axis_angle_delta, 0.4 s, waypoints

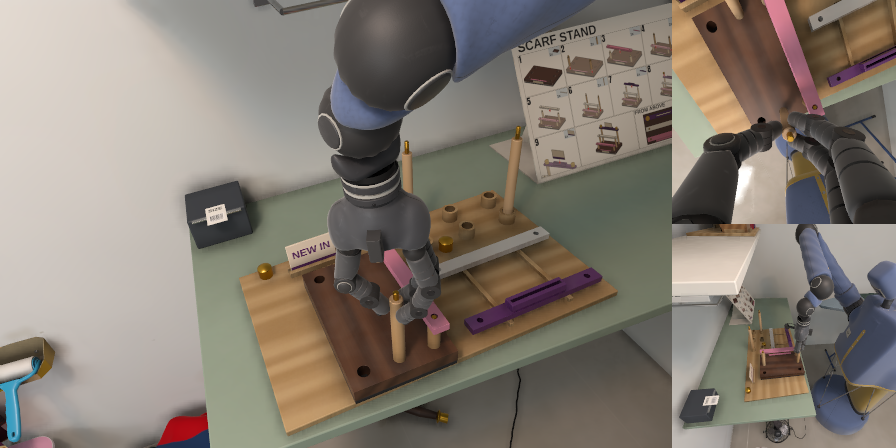R 482 114 157, 2 -6 -100, -31 -95 5, 5, tips 0 -13 176, 15 14 178, -15 15 178. Base. Camera 90 203 607, 78 -7 -62, -19 -97 -12

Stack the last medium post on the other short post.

position: 0.0 0.1 0.9; rotation: -0.03 -0.93 0.36 0.1; gripper: 1.5; thumb: 0.0 -0.5 0.0; index: 0.0 0.6 0.0; middle: 0.0 0.6 0.0
base: 0.0 0.0 0.0
